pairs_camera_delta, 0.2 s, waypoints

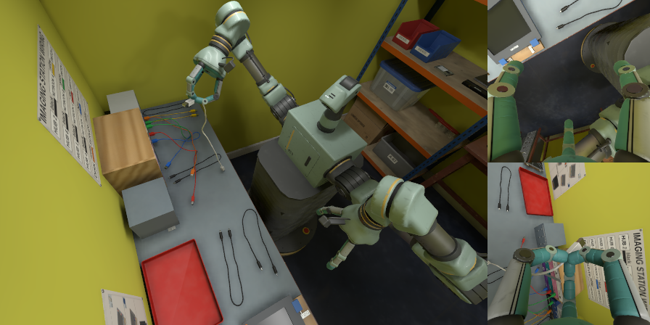R -143 -174 626, -48 87 9, -86 -44 -27, 1, tips 0 -9 133, 5 3 130, -8 6 133. L 262 203 605, -9 56 82, -50 -74 45, 142, tips 0 82 147, 71 -41 147, -71 -41 147. Base. Camera 1714, 9 -56 -82

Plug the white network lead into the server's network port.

R: position x=+8 y=-42 z=-40 rotation rx=-1.6 ry=-0.2 rz=+1.2 grip=-1 thumb thumb_x=+0 thumb_y=+7 thumb_z=-5 index index_x=-5 index_y=-3 index_z=-4 middle middle_x=+9 middle_y=-7 middle_z=-7 | L: position x=+0 y=+0 z=+0
